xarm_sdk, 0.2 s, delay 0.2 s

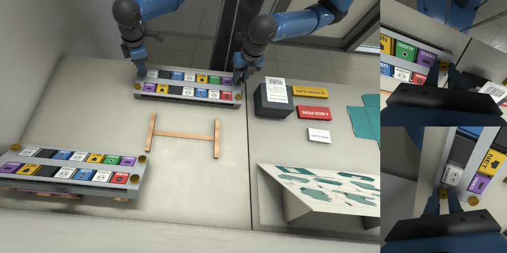R 346 -248 62, 0 0 -100, 67 75 -1, 23. L 219 116 60, 0 0 -100, -52 85 0, 25. Base. Camera 737 106 644, -39 -12 -91, -42 91 6
right.set_servo_cartesian([346.0, -247.6, 62.3, -179.7, -0.1, 138.2])
right.set_gripper_position(210)
left.set_servo_cartesian([219.3, 116.1, 60.3, -179.9, 0.2, -148.5])
left.set_gripper_position(224)
base.move(0.0, 0.0, 0.0)

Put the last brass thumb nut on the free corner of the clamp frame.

right.set_servo_cartesian([346.9, -247.1, 62.1, -179.7, 0.0, 86.6])
right.set_gripper_position(120)
left.set_servo_cartesian([219.5, 111.1, 60.0, -180.1, 0.1, -201.9])
left.set_gripper_position(117)
base.move(-0.1, 0.1, 0.0)
